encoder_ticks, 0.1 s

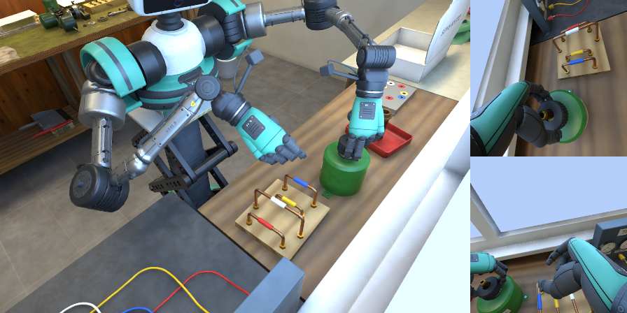R joints 64 40 -40 125 41 -85 99, 532 -58 1096, 29 63 -72, 91 -42 0, 17, tips 15 24 124, 15 70 125, 6 44 74, -10 40 66, -21 39 59. L joints 112 38 -101 80 108 -68 -18, 574 134 998, -13 22 -97, -51 82 26, 53, tips 15 -11 124, 24 -80 125, 6 -79 125, -10 -43 56, -22 -42 51. Torso joints 236. Base. Camera 796 -479 1544, -53 49 -69, 71 70 -6
2773,2508,1589,3466,2511,1085,3173,17,15,24,124,15,70,125,6,44,74,-10,40,66,-21,39,59,3323,2479,896,2960,3274,1270,1839,53,15,-11,124,24,-80,125,6,-79,125,-10,-43,56,-22,-42,51,236,0,0,2048

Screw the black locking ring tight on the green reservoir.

2771,2509,1590,3468,2511,1086,3173,17,15,24,124,15,69,125,6,43,74,-10,40,65,-21,39,59,3277,2427,952,2854,3361,1157,1458,38,17,-37,120,23,-68,124,6,-67,123,-11,-44,55,-22,-42,50,237,0,0,2048
